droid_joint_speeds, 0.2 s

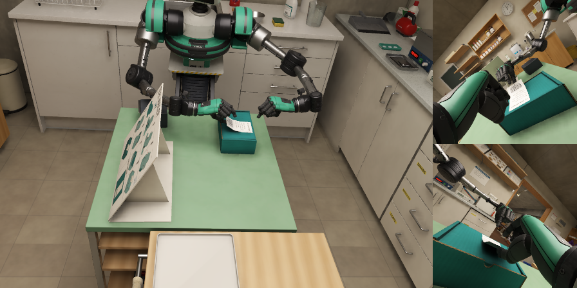R joints 58 11 -44 69 117 -53 -73, 562 138 912, 2 77 -64, 6 64 77, 17, tips 15 25 124, 15 69 126, 7 43 74, -10 40 66, -21 39 59. L joints 71 53 -54 59 145 -88 -90, 562 258 929, 2 -63 -78, -2 78 -63, 0, tips 21 -44 81, 18 -48 125, 6 -43 74, -10 -40 66, -22 -39 59. Torso joints 193. Base. Camera 1763 -23 1683, -80 8 -60, 3 100 9

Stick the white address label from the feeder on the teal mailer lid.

[-0.06, -0.02, 0.04, -0.05, 0.04, -0.04, -0.11, 0.83, 0.000, 0.000, 0.000, 0.000, 0.000, 0.000, 0.000, 0.000, 0.000, 0.000, 0.000, 0.000, 0.000, 0.000, 0.000, -0.03, -0.02, 0.00, 0.03, -0.01, 0.04, -0.01, 1.00, 0.000, 0.000, 0.000, 0.000, 0.000, 0.000, 0.000, 0.000, 0.000, 0.000, 0.000, 0.000, 0.000, 0.000, 0.000, 0.000, 0.000, 0.000, 0.00]
